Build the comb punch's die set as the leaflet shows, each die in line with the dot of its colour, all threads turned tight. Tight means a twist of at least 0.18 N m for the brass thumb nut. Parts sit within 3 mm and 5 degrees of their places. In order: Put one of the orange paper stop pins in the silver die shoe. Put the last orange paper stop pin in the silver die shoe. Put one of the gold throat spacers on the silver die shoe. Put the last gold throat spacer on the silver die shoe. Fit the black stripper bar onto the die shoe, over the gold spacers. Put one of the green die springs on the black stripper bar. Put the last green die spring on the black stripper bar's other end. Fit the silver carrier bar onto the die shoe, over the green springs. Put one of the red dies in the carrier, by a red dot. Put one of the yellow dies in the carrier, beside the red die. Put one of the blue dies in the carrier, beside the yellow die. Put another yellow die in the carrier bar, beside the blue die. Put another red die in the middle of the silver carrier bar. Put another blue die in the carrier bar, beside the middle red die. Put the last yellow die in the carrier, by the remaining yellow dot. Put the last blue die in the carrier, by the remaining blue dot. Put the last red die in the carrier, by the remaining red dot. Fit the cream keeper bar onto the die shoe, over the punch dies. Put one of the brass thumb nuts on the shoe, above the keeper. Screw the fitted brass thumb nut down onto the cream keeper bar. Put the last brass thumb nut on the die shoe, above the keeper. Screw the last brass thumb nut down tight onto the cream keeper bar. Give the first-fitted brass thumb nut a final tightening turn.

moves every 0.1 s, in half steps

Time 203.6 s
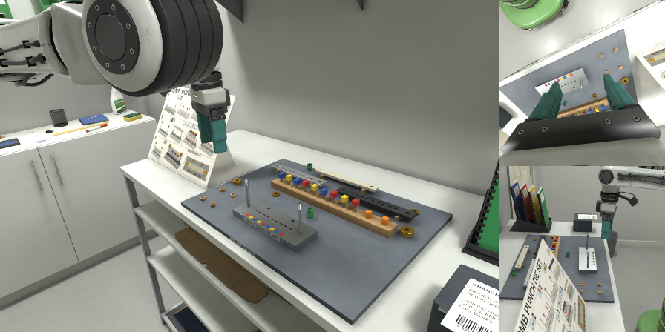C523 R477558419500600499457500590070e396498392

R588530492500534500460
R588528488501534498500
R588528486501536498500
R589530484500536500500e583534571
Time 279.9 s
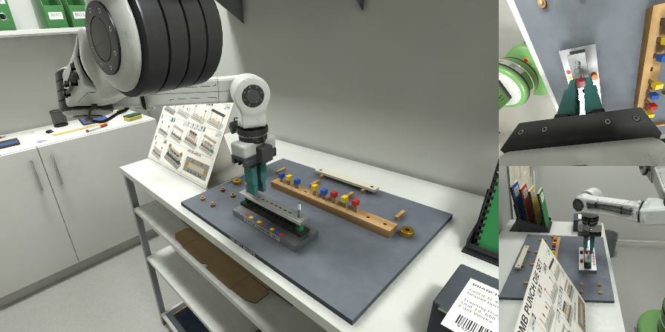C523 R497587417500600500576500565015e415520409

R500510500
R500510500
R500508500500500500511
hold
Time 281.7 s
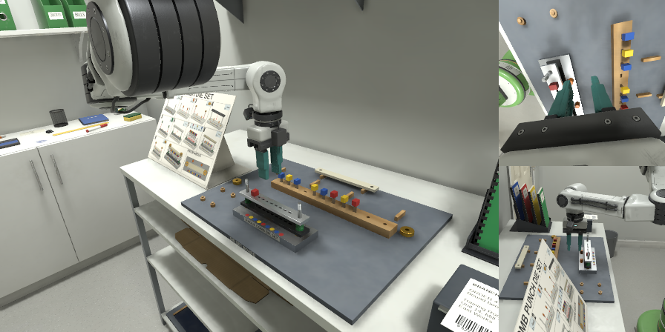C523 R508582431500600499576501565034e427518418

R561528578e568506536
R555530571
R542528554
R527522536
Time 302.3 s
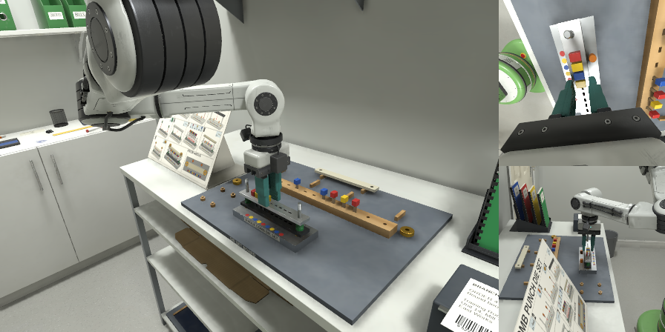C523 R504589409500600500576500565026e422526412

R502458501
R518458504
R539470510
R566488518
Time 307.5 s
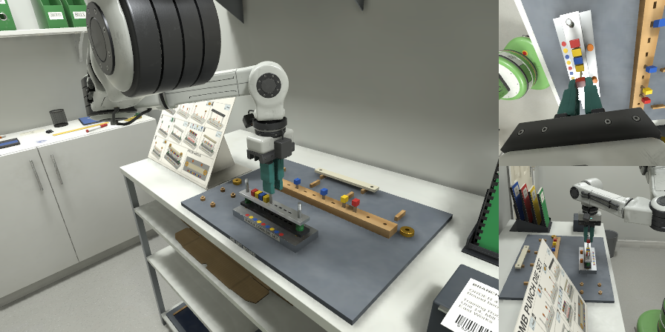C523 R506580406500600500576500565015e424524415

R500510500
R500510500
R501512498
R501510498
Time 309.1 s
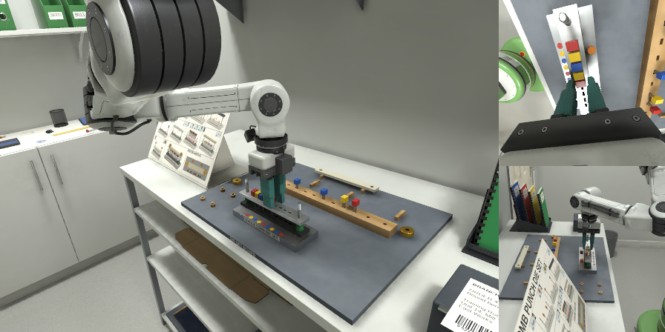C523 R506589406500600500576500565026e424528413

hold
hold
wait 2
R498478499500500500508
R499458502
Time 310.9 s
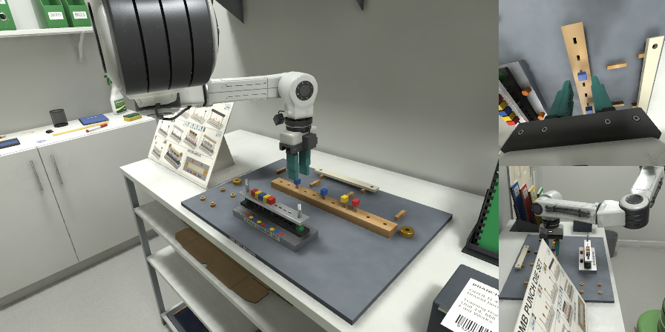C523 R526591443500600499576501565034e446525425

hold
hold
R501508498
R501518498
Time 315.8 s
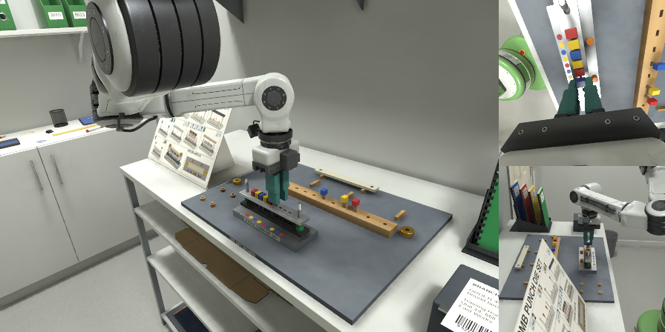C523 R509586403500600500576500565015e427528415

R500510500
R500510500
R498512499
R498510499500500500511
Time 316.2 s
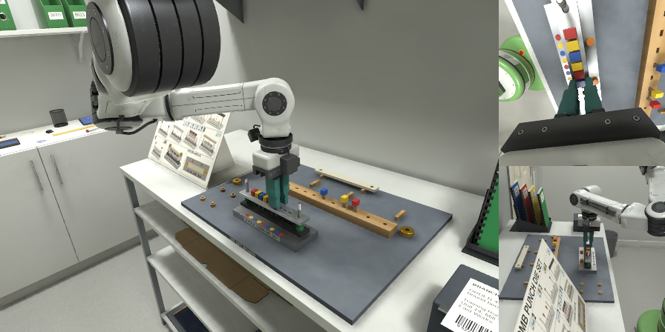C523 R509588403500600500576500565015e427529414

hold
hold
hold
hold
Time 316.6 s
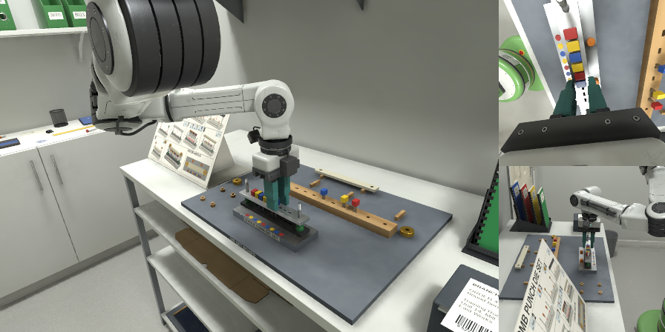C523 R508589403500600500576500565026e427529414

hold
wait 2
R500478500500500500508
R504458500
R518458502
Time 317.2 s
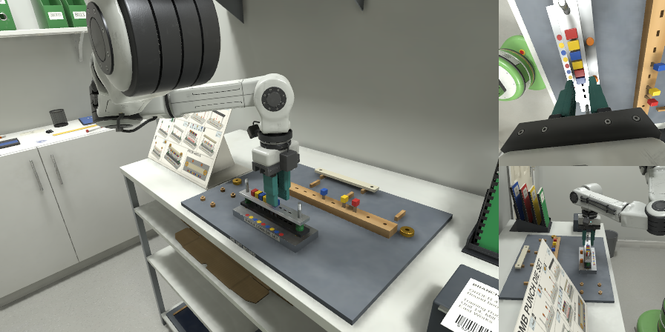C523 R509584403500600500576500565028e427527415

R539472510
R568488519
R592504523
R603516527
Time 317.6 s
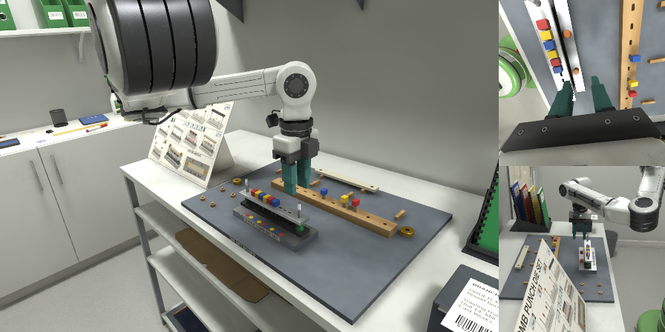C523 R522581407500600500576500565034e442527423

R603522527e602508529
R601526527e599506522
R595528525
R574528519
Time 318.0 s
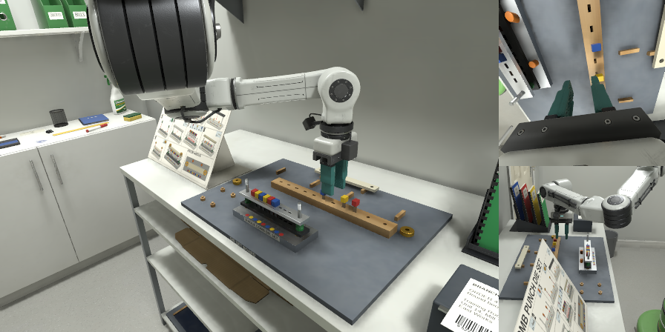C523 R544587412499600500576501565034e463529428

R548524514
R523512508
hold
hold
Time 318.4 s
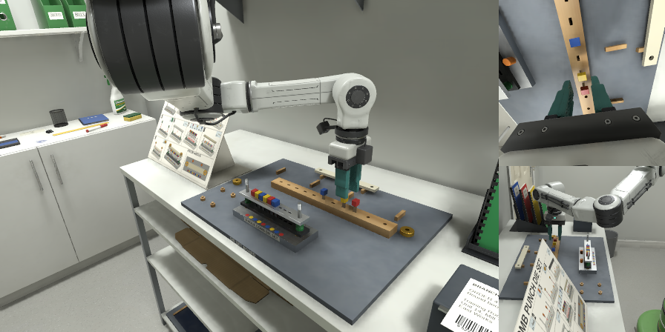C523 R550590414500600500576500565034e469530428

hold
R501508498
R501518498
R500524500
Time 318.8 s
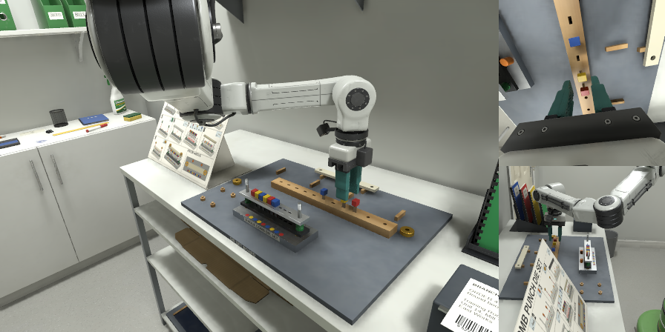C523 R551592414500600500576500565034e469531427

R498526499500500500466
R498518499
R500508500
hold
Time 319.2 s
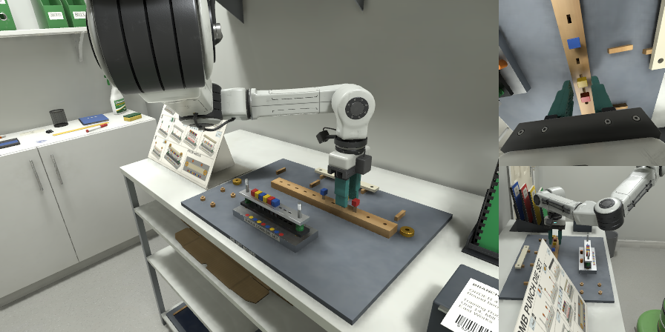C523 R550596414500600500576500565032e469533426

hold
hold
hold
hold
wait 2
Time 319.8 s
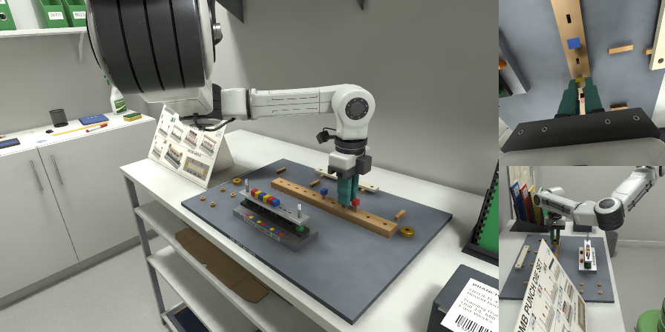C523 R550596414500600500576500565015e469534426

R500476500
R498450499
R485426494e491462514
R470416489e475456514
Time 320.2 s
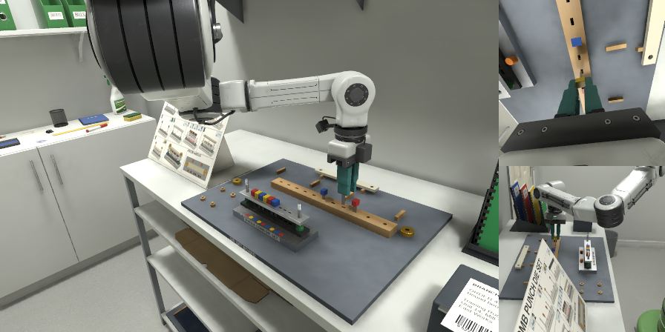C523 R549587414500600500576500565015e468529428

R447420481
R429432474
R415448471
R409464469e415480488
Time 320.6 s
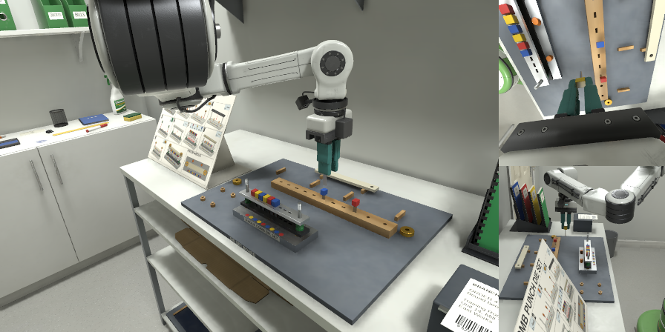C523 R535572409501600500576499565015e455523428

R404482467e407460485
R404498467e406466476
R417520471e416494467
R436538476
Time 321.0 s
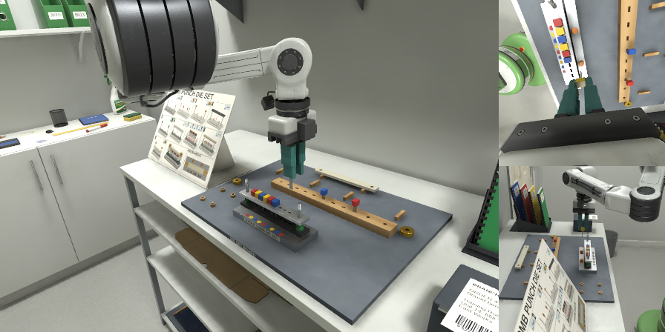C523 R516571402500600500576499565015e436518423

R464544487
R487540495
R498524499
hold
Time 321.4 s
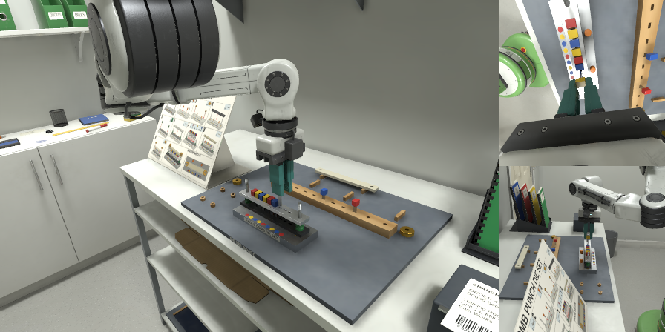C523 R511579401500600500576500565015e431522419

hold
hold
R500502500
R500504500
R501506498
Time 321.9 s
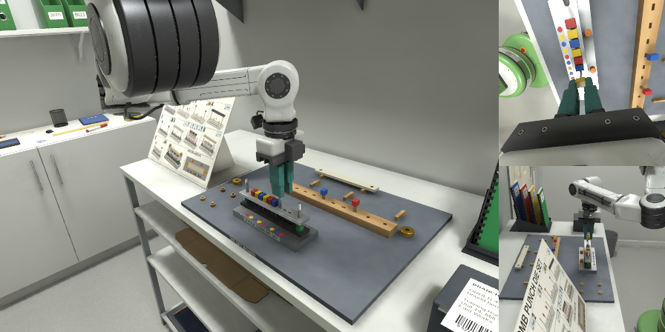C523 R511580401500600500576500565015e430522419

R501508498
R500510500
R499510502
R500510500
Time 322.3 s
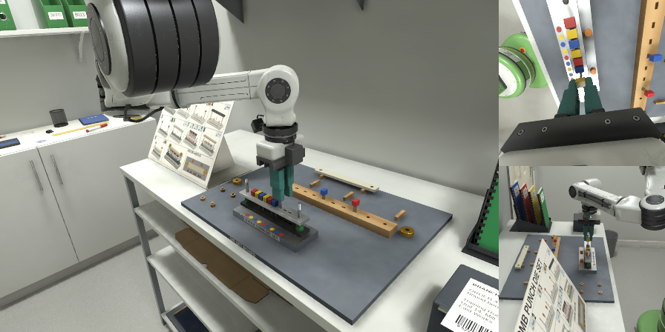C523 R511582401500600500576500565015e430523419

R500510500
R500510500
R500510500
R501510498
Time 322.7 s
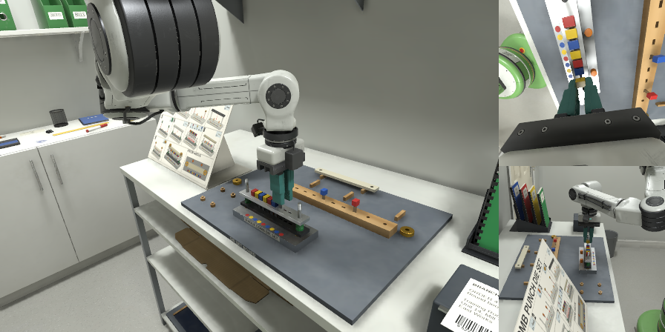C523 R511584401500600500576500565015e430525418

R500510500
R500510500
R498510499
R498510499
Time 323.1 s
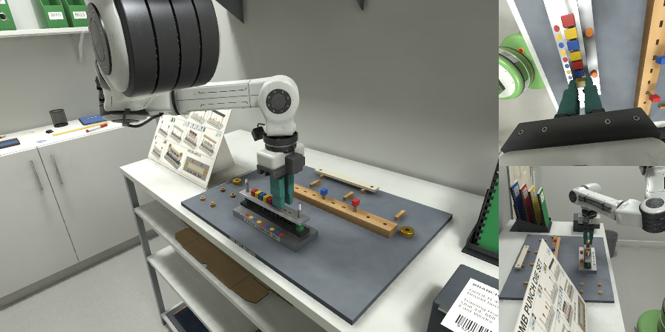C523 R511587400500600500576500565015e430526418

R500510500
R500510500
R500508500500500500511
R500504500
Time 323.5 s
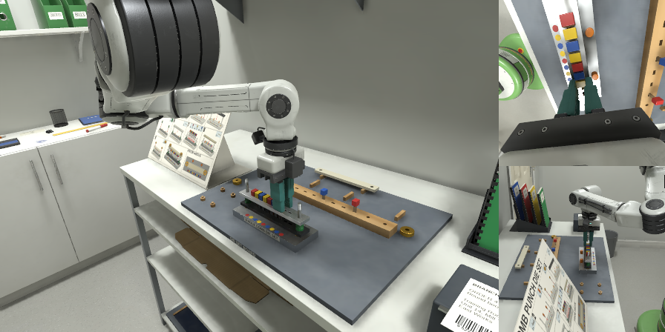C523 R511589401500600500576500565015e430527417

hold
hold
hold
hold
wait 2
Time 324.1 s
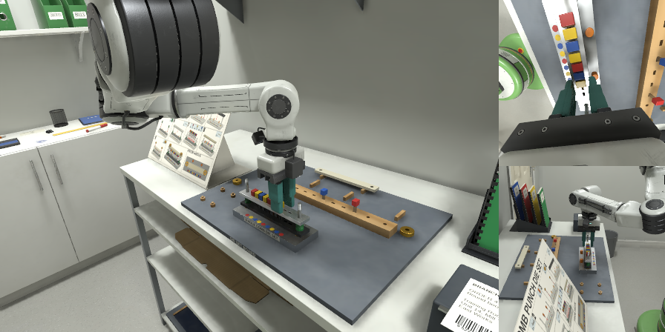C523 R511589401500600500576500565026e430527417

R500480500500500500508
R502460501
R512458509
R525470520
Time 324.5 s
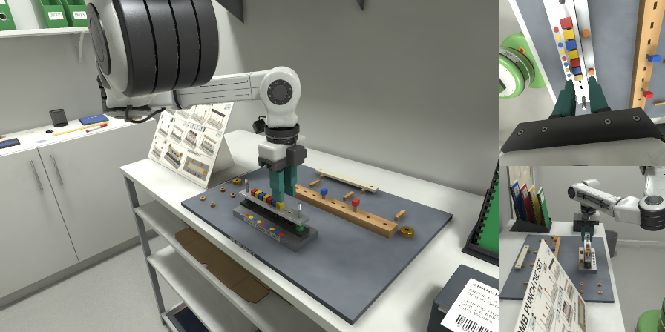C523 R513582402500600500576500565027e431524419

R546490538
R563504555
R575516562
R576522564
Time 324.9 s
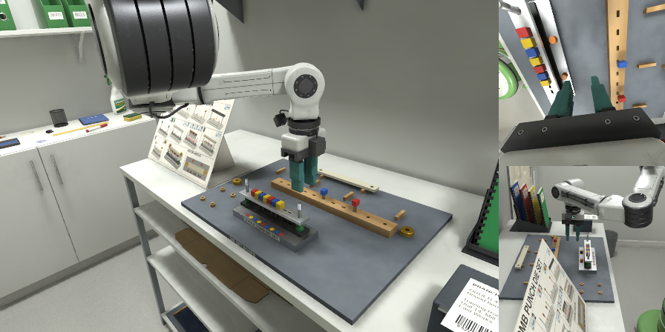C523 R526583414500600499576501565034e443524425

R575528562
R568532557e563506515
R552530545
R532522529
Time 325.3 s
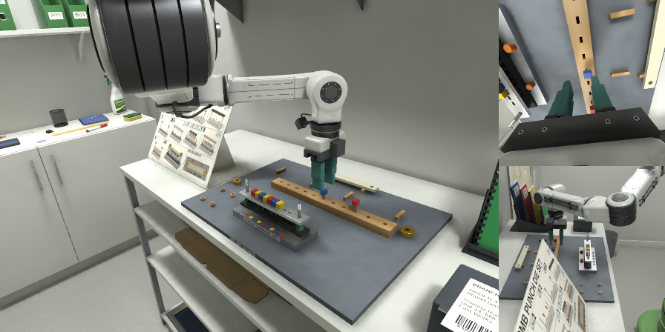C523 R539589424499600499576501565034e456525428

R516512514
R505504504
hold
hold
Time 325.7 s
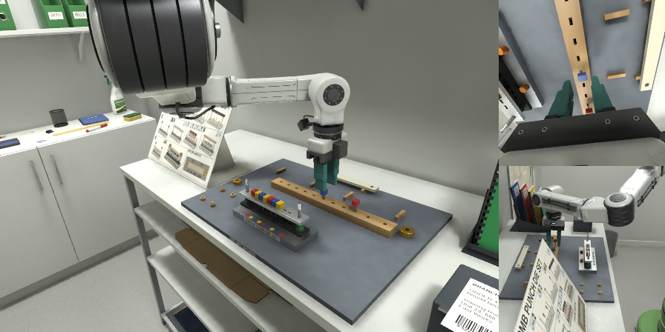C523 R540590426500600500576500565034e458526428

R501508498
R501518498
R501524498
R500524500500500500466
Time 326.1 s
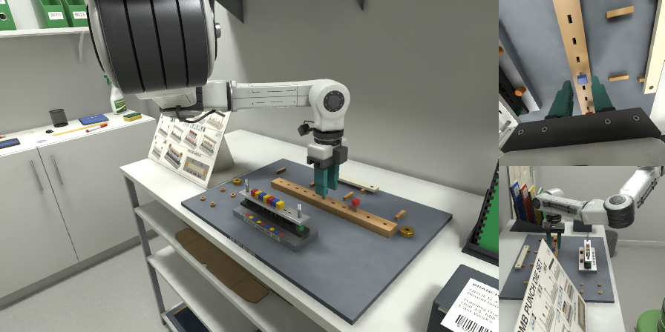C523 R541595425500600500576500565034e458528427

R500516500
R500508500
hold
hold
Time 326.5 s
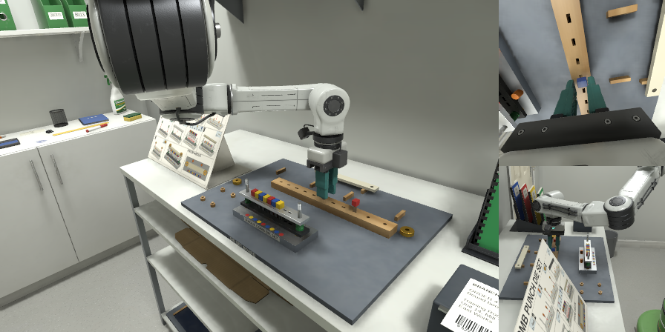C523 R541596425500600500576500565018e458529427

hold
hold
hold
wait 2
R500474500
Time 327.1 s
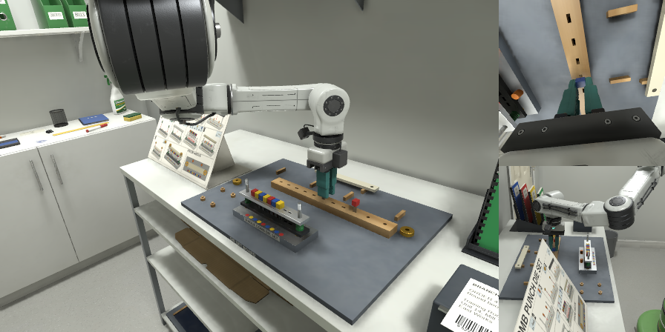C523 R541596425500600500576500565015e458529427

R498446499
R492420493
R485406484e486448514
R469406467
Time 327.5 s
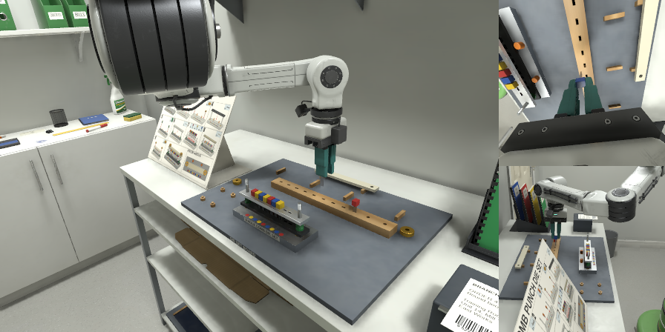C523 R538578423500600500576500565015e456522429

R452418452
R439436439
R432456430
R427480426e443494481
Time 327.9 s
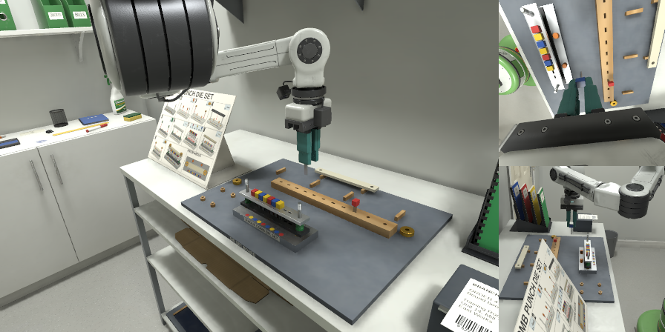C523 R525566410501600500576499565015e446516428

R427504426
R439536439
R458560457
R479560475
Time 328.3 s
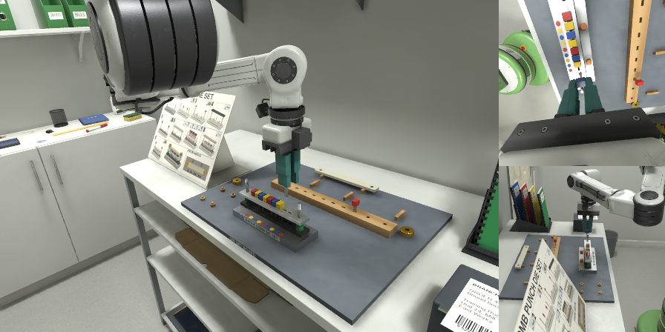C523 R514575398500600500576500565015e435521422

R493548491
R498526499
R500508500
hold
hold
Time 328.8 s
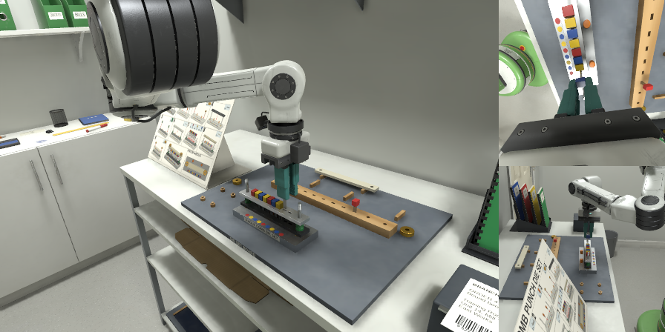C523 R513580398500600500576500565015e434524420

R500500500
R500502500
R500506500
R499508497
R499510497
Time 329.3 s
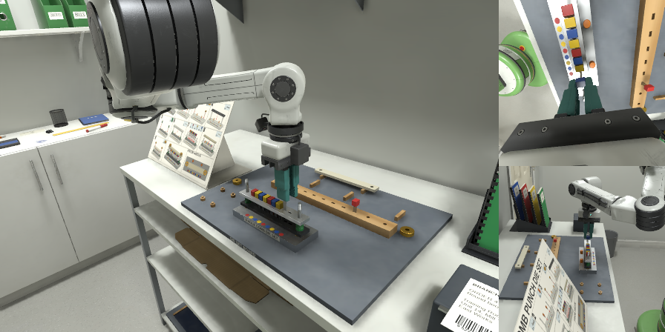C523 R513581398500600500576500565015e434525420

R500510500
R500510500
R500510500
R500512500
